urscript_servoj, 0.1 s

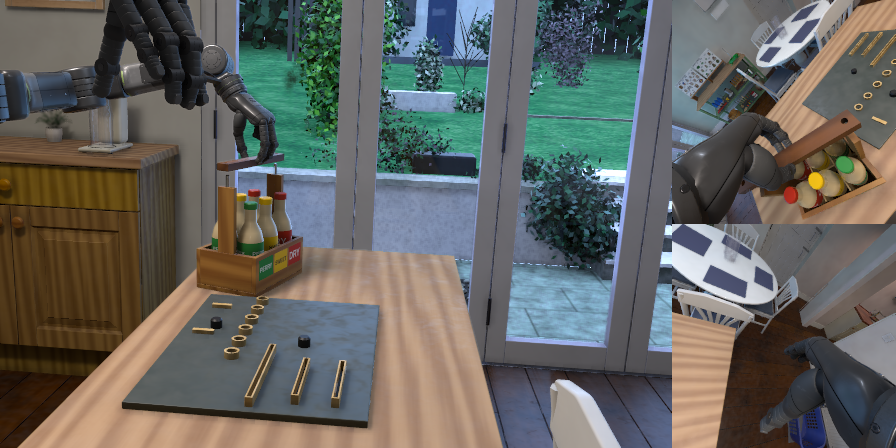R joints 114 38 -79 70 -111 95 -133, 595 -287 461, 0 0 -100, 94 -34 0, 96, tips 15 -12 123, 21 106 124, 4 106 125, -13 107 122, -28 104 102. L joints 97 92 -82 83 102 -68 -23, 409 585 278, 0 0 -100, -98 21 0, 22, tips 14 -28 124, 24 -65 125, 6 -65 125, -10 -43 56, -22 -42 51. Torso joints 323. Base. Camera 898 -899 494, -19 96 -23, 98 21 4
servoj([1.9809, 0.6567, -1.3875, 1.2197, -1.9315, 1.6584, -2.3163]) # right
rq_move(0) # right
set_thumb([0.015, -0.012, 0.123]) # right
set_index([0.021, 0.106, 0.124]) # right
set_middle([0.004, 0.106, 0.125]) # right
set_ring([-0.013, 0.107, 0.122]) # right
set_little([-0.028, 0.104, 0.102]) # right
servoj([1.6844, 1.6141, -1.4335, 1.4529, 1.7786, -1.1932, -0.3952]) # left
rq_move(195) # left
set_thumb([0.014, -0.028, 0.124]) # left
set_index([0.024, -0.065, 0.125]) # left
set_middle([0.006, -0.065, 0.125]) # left
set_ring([-0.010, -0.043, 0.056]) # left
set_little([-0.022, -0.042, 0.051]) # left
set_torso([0.323])
set_base([0.000, 0.000, 0.0000])

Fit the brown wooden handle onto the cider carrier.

servoj([1.6729, 1.6210, -1.4443, 1.4476, 1.8075, -1.1720, -0.4399]) # left
rq_move(235) # left
set_thumb([0.015, -0.040, 0.121]) # left
set_index([0.023, -0.060, 0.123]) # left
set_middle([0.006, -0.059, 0.123]) # left
set_ring([-0.011, -0.042, 0.056]) # left
set_base([0.000, 0.000, 0.0003])
